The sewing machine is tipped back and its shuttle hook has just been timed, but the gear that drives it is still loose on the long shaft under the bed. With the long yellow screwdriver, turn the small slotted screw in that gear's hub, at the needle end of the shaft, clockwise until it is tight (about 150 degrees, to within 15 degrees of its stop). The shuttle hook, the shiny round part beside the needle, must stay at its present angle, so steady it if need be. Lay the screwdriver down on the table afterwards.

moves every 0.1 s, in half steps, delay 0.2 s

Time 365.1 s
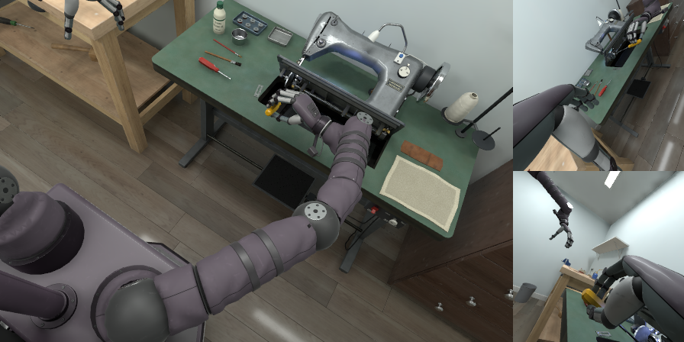C560 R540691410431558543462420547016t514524640i521556640m504555640r486553636l473553621e551650302 L414656436500600500412500452115t515525637i521391640m504390641r487390636l472391619e369573342

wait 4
R499496497
R497492496
hold
R496494498
hold
hold
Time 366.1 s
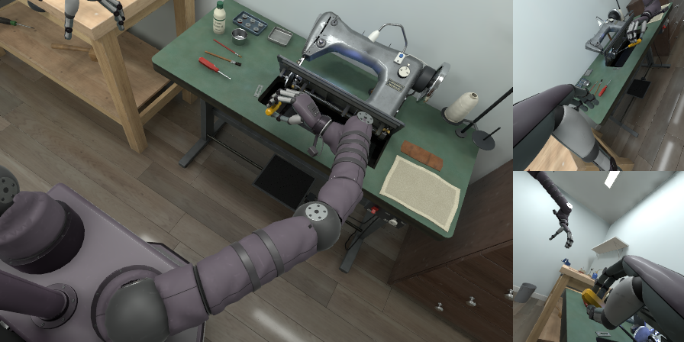C560 R540691410431558543463420548016t514525640i521556640m504555640r486552636l473553621e551649302 L414656436500600500412500452115t515525637i521391640m504390641r487390636l472391619e369573342

hold
hold
hold
hold
hold
hold
hold
hold
hold
hold
hold
Rr502495498
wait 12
Rt501532489
hold
hold
hold
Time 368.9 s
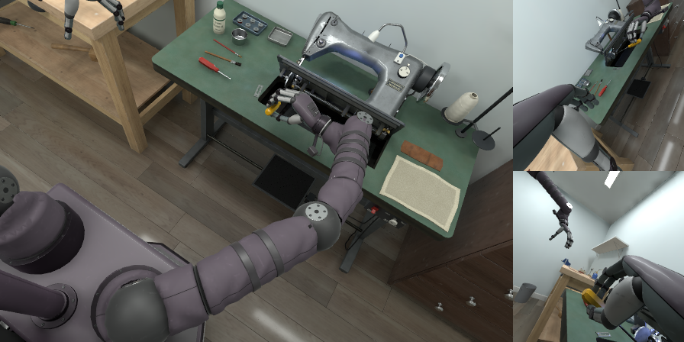C560 R540691410431558543463420548016t514524640i521556640m504555640r487552636l473553621e551649302 L414656436500600500412500452115t515525637i521391640m504390641r487390636l472391619e369573341

hold
hold
hold
hold
hold
hold
hold
hold
hold
R499498497
R500500496
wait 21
R500496500
R499496502
hold
hold
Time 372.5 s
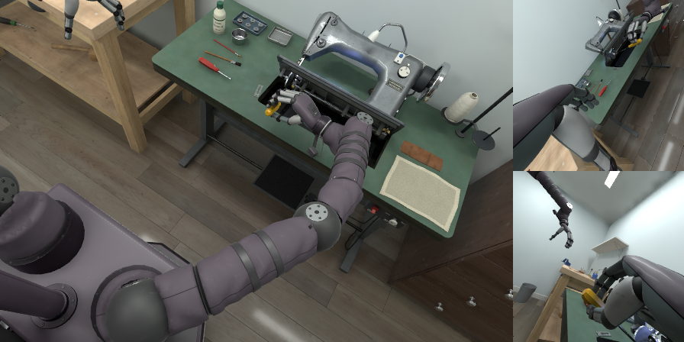C560 R540691410431558543463420548016t514524640i521556640m504555640r487552636l473553621e551649302 L414656436500600500412500452115t515525637i521391640m504390641r487390636l472391619e369573341

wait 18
R498496499
Rr500497498
hold
hold
hold
hold
